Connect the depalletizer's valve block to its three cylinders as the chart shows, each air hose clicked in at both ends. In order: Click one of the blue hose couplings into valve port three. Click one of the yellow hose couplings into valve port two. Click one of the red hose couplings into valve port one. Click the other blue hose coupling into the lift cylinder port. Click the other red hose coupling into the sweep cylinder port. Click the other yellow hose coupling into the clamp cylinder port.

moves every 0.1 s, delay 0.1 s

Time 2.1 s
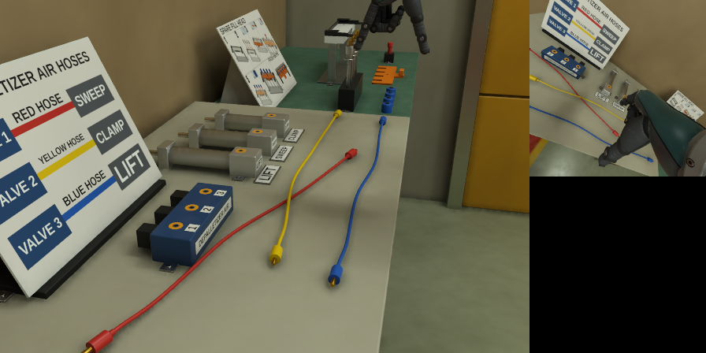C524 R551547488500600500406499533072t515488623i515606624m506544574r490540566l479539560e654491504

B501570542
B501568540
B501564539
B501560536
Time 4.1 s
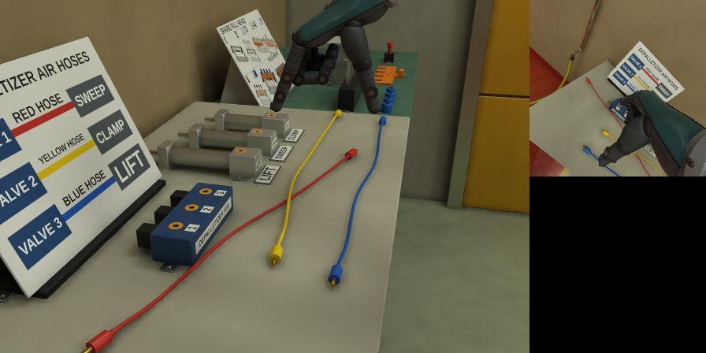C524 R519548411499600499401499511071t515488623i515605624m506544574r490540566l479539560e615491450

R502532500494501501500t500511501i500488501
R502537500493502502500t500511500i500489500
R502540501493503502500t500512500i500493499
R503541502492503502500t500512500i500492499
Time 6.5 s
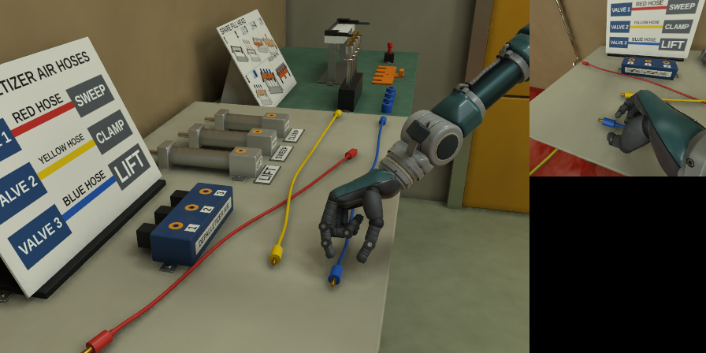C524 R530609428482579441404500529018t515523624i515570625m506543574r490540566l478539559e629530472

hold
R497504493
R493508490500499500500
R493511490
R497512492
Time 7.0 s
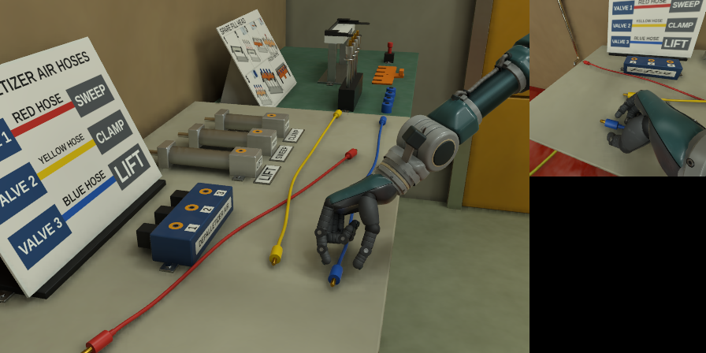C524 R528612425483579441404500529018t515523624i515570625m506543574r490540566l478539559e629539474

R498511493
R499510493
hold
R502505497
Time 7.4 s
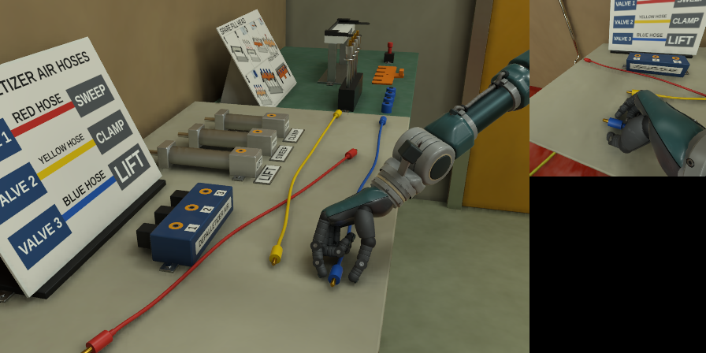C524 R527615423482579441404499529018t516524624i516570625m506543574r490540566l478539559e628545475

hold
hold
R502502498t498502500i499499500
R502500498t499504500i500496500
R501499498t499504500
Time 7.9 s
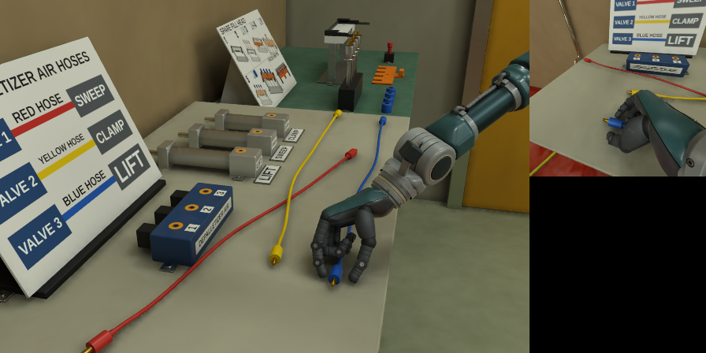C524 R527615423482579441404499529017t516525624i515570625m506543574r490540566l478539559e628545475

Rt500504500i500495500
Rt499504500i499496500
Ri500496500
Rt499503500i500495500
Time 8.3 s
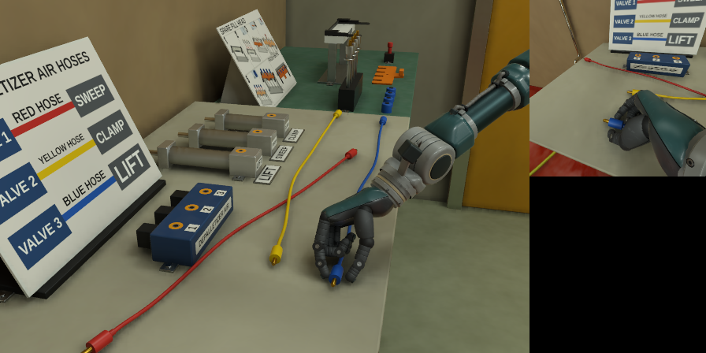C524 R527615423482579441404500529010t515530624i515565625m506543574r490540566l478539559e628545475

Rt500504500i500495500
Rt500504500i500495500
Rt500503499i501496499
R501498498t501512496i502486495m500500498r500500498l501500499
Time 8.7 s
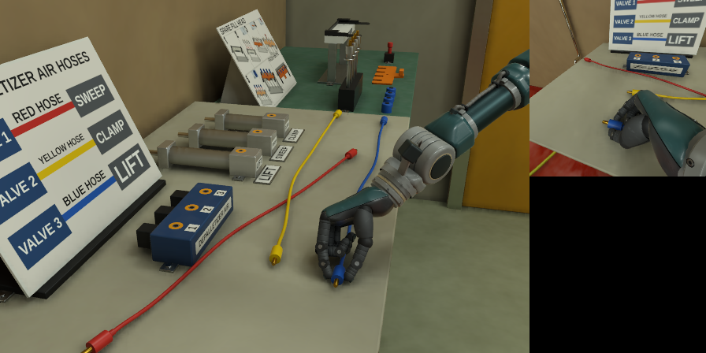C524 R527615423482579441404500529006t515532625i515562626m506543574r490540566l478539559e628545475

R501495498t502522492i504478491m500500497r500500497l501500497
R501491498t502518494i503483494m500500497
R501488498t501512496i502488496m500500497r500500497l501501497
R501487498t501512496m500500497r500500497
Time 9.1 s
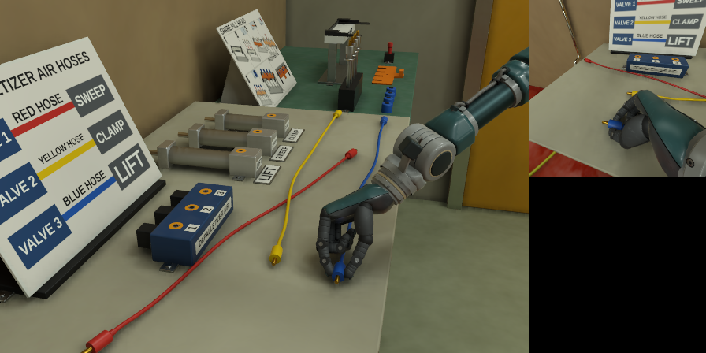C524 R527612423482579441404500529004t515533624i516560625m506544571r490540563l479539557e629542475

R501488498m500500497l501501498
R501493498m500500497r500500497l500500498
hold
Rm500500497r500501497l500500498
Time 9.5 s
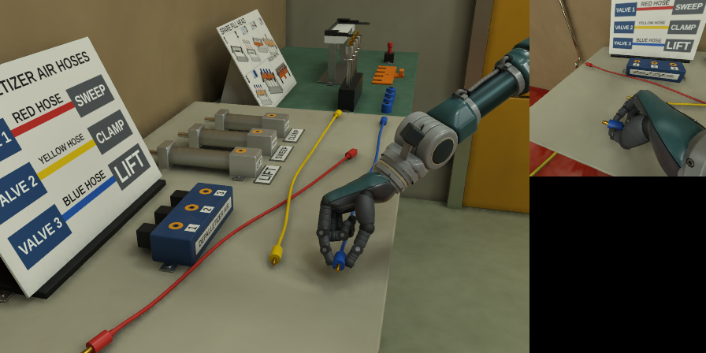C524 R527609423482579441404500529005t515532624i516560625m506544567r490540560l479540554e629539474

hold
Rm500500497l500501498
Rm500501498r499501499
R502499497
hold
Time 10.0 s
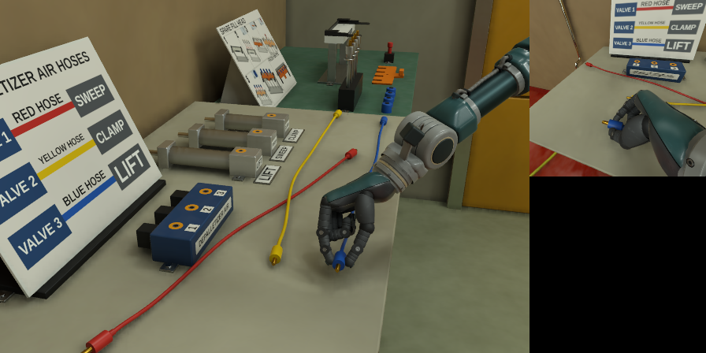C524 R527609423482579441404500529005t515532624i516560625m506545564r490542557l478541551e629539474

Rm500500499r500501499l500501499
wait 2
R501500498
hold
R497498501504500499500
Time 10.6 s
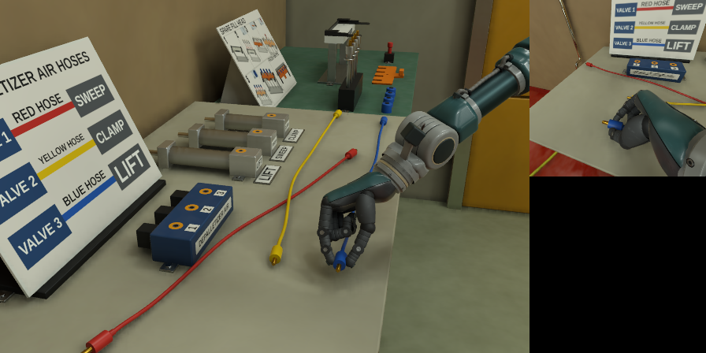C524 R527609423482579441404500529005t515532624i516560625m506545563r490542556l478542550e629539474

R491495505509499499500
R485492509514498498500
R481491512517498497500
R479490514519498497500t502513496r500501500
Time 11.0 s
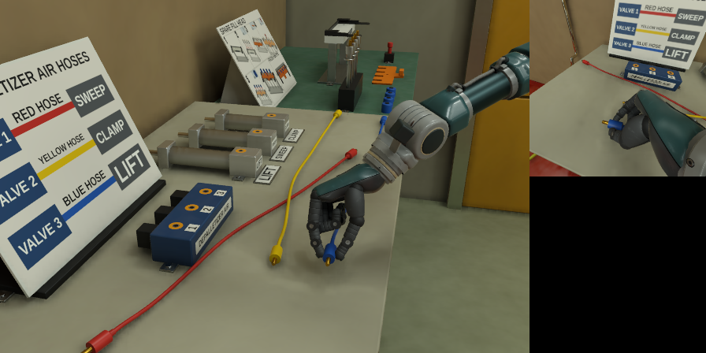C524 R522606428486589456404498527005t515532624i516560625m506545563r490542556l478542550e627551475

R479490514520498497500t502514496i502486495
R479490514520498497500t503518494i503483493
R479489513520498497500t502521493i503480492
R479490513520498496500t502518494i503483494
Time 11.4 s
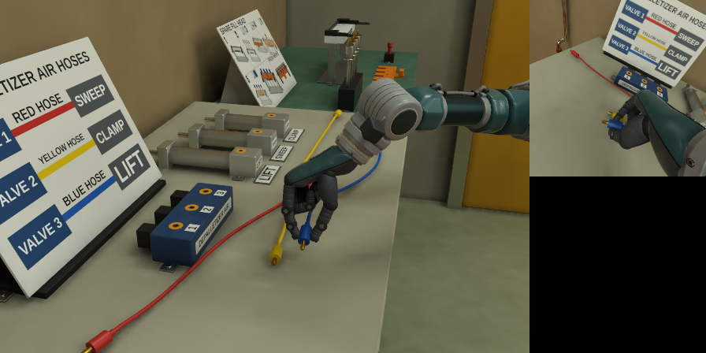C524 R513602436491598482403495523005t516532624i516559625m506545563r490543556l478542550e615575472

R479490513520498496500t502521492i504481492
R479490514520498497500t502523491i504478490
R479490514520498498500t502520493i503480492
R480490514520498497500t502517494i500483493m500501500
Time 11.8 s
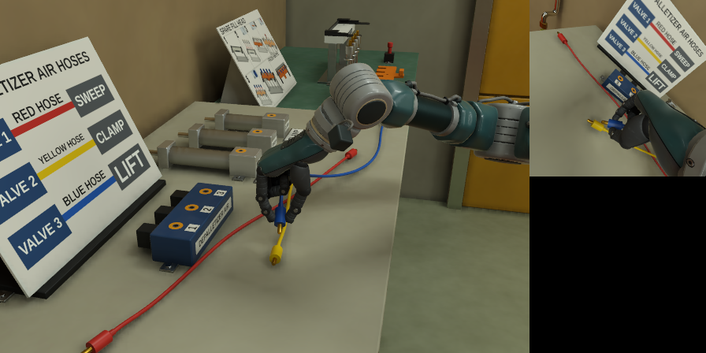C524 R504599443497599510402495520004t515533624i520559625m506545563r490543556l478542550e600580468

R480491514520498497500t503520493i499480492
R479491514520498497500t504523491i501478490
R479491515520498497500t504526490i505475489
R480492515520498497500t504527488i505473487
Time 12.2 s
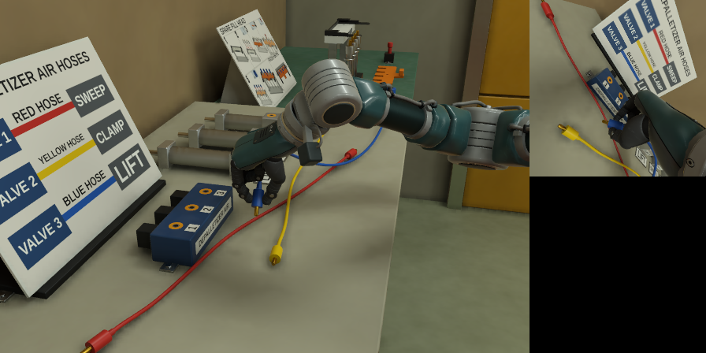C524 R495595451501593537401495516005t516533624i516560625m506545563r490543556l478542550e588579463

R480493515520498498500
R479494515520498498500
R478496516520498497500
R477499517519498497500
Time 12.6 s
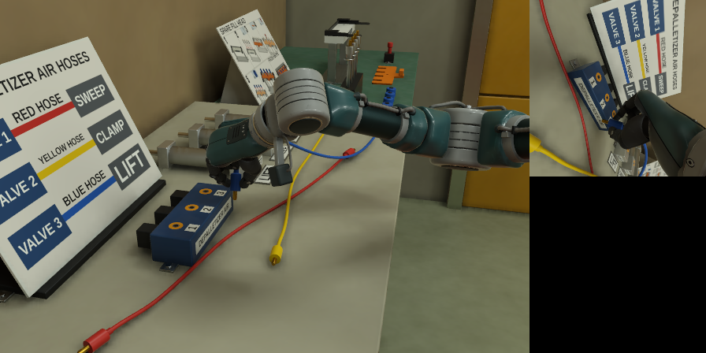C524 R486592459504578562401496512004t517534624i517560625m506545563r490543556l478542550e580578459

R477502518519498498500
R479503517518498498500
R482504515515498498500
R485503512512499499500
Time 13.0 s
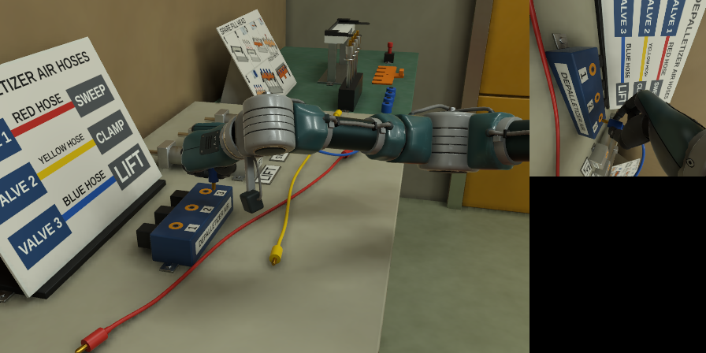C524 R477593468506560580400498509004t517534624i517560625m506545563r490543556l478542550e574578455

R489503508509499499500
R494502504506499499500t501522492i503477490
R498502501t500513496i501485495r500500499
Rt500511497i500488496
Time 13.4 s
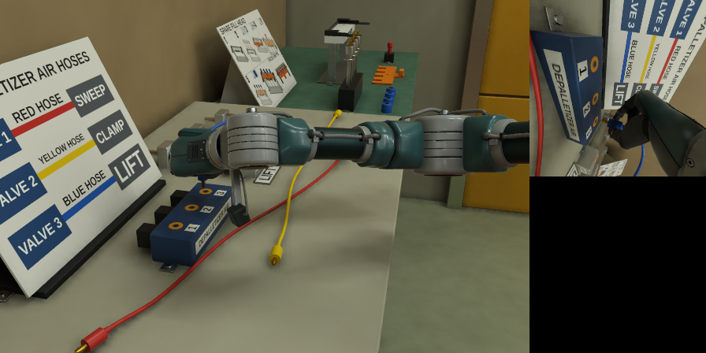C524 R473594471506553585400499508005t517533624i518560625m506546563r490543556l478542550e572578454

hold
hold
hold
hold
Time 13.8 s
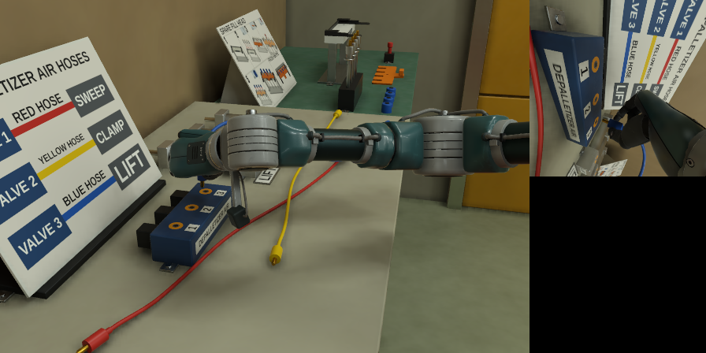C524 R473594471506553585400498508006t516532624i516560625m506546563r490543555l478542550e572578454

hold
hold
hold
hold
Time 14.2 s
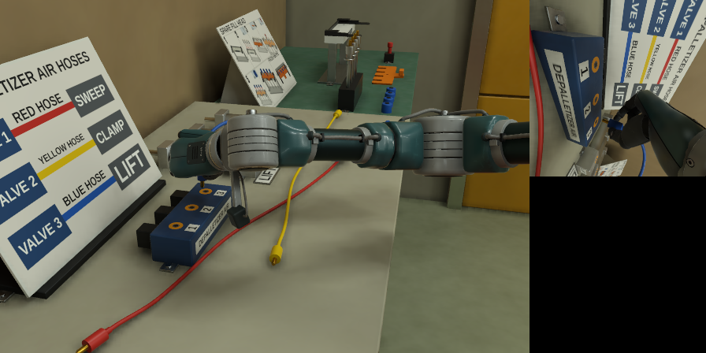C524 R473594470506553585400498508006t516532624i516560625m506546563r490543555l478542550e572578454

hold
hold
hold
hold
hold
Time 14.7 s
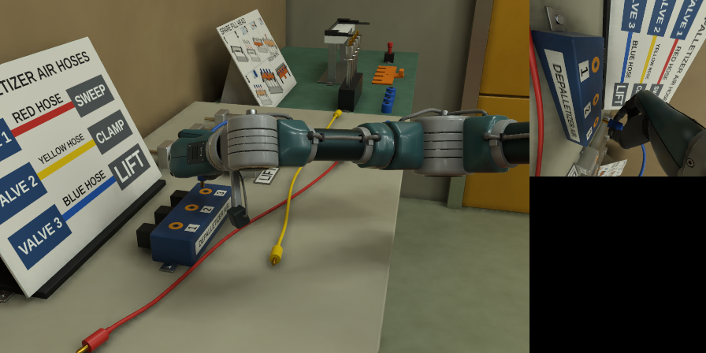C524 R473594471506553585400498508006t516532624i516560625m506546563r490543555l478542550e572578454

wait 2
R503504506500500498500
R504509511500500496500e504497504
R503509509t499512496
R501505503
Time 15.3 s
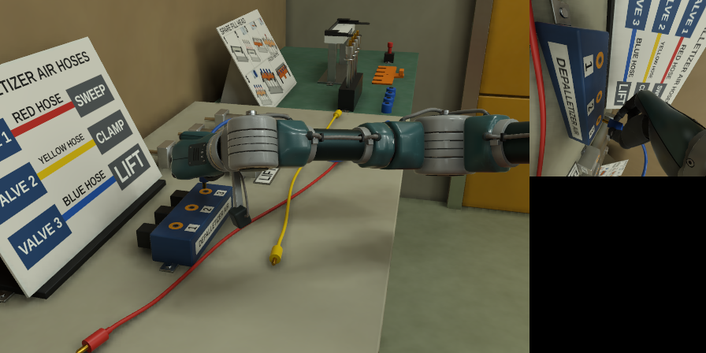C524 R474597474508553585400502508006t516532624i516560625m506546563r490543555l478542550e573578455

R501504499
R501503498
R501502498
hold
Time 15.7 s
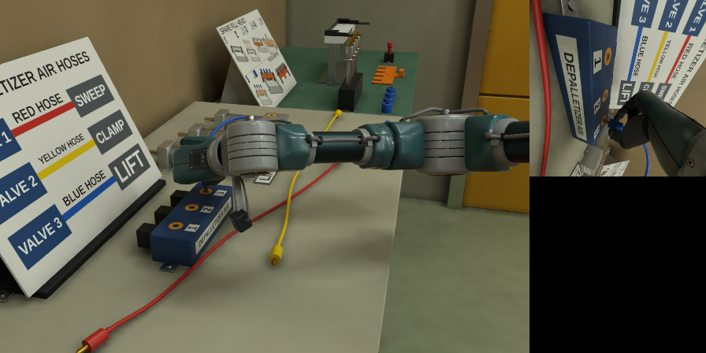C524 R474599474508553585400502508005t516533624i516560625m506546563r490543555l478542550e573578454

hold
hold
hold
R501501498t500514496i503485495
